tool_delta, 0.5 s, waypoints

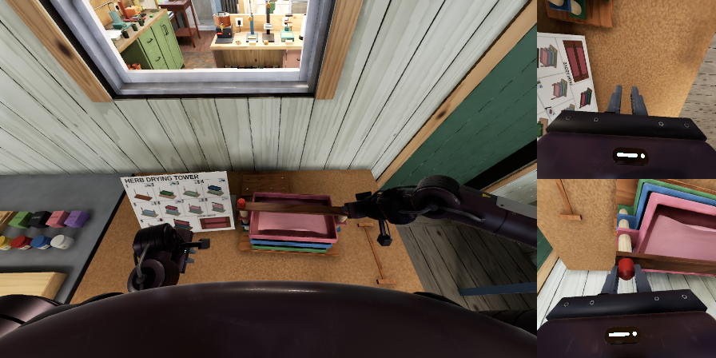R 282 566 279, -9 90 42, -98 0 -20, 27. L -250 612 132, 0 100 6, -1 6 -100, 16. Base. Head 0 54. Camera 844, 0 81 58, 100 0 0

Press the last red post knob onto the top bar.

R505500508500501500474 L500499500 B500500500
